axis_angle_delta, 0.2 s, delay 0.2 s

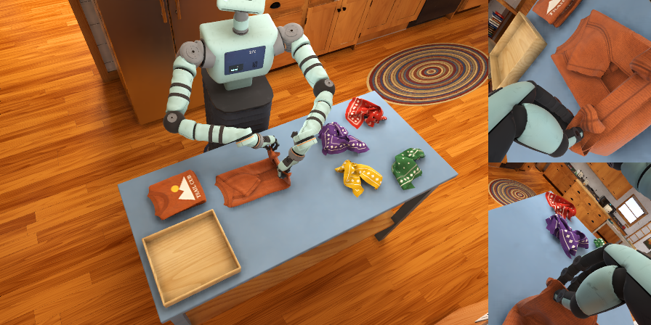R 445 11 948, -3 23 -97, -2 97 23, 2, tips 15 35 103, 21 49 105, 4 50 105. L 585 29 947, 1 23 -97, -21 95 22, 1, tips 13 -36 102, 14 -50 104, 3 -49 104. Base. Camera 1223 -401 2098, -53 20 -82, 31 95 3

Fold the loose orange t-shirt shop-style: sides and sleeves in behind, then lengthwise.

right position: 0.2 -2.0 1.6; rotation: 0.99 0.15 0.00 1.8; gripper: 0.0; thumb: 0.1 2.2 -1.1; index: -0.4 -1.5 -0.7; middle: 0.0 -1.0 -0.5
left position: 0.2 -2.1 1.7; rotation: 0.98 -0.13 -0.18 2.6; gripper: 0.0; thumb: 0.2 -1.9 -0.9; index: 0.2 1.6 -0.7; middle: 0.1 0.6 -0.3
base: 0.0 0.0 0.0
